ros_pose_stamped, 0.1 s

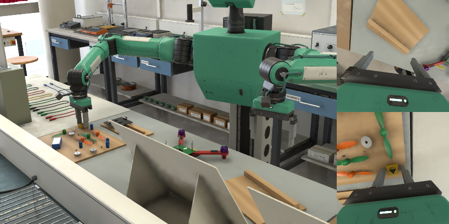R 509 -509 30, 0 0 -100, -23 -97 0, 46. L 564 382 171, 0 0 -100, -3 -100 0, 110. Base. Camera 1688 825 680, -76 -56 -33, -58 81 -4
right_pose: {position: {x: 0.5090, y: -0.5087, z: 0.0296}, orientation: {x: -0.993, y: 0.116, z: 0.000, w: 0.001}}
right_gripper: {position: 0.0464}
left_pose: {position: {x: 0.5640, y: 0.3823, z: 0.1712}, orientation: {x: -1.000, y: 0.017, z: 0.000, w: 0.002}}
left_gripper: {position: 0.1100}
base: {forward: 0.0000, left: 0.0000, turn_left: 0.000}

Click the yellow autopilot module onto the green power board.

right_pose: {position: {x: 0.5092, y: -0.5084, z: 0.0293}, orientation: {x: -0.993, y: 0.116, z: 0.000, w: 0.001}}
right_gripper: {position: 0.0072}
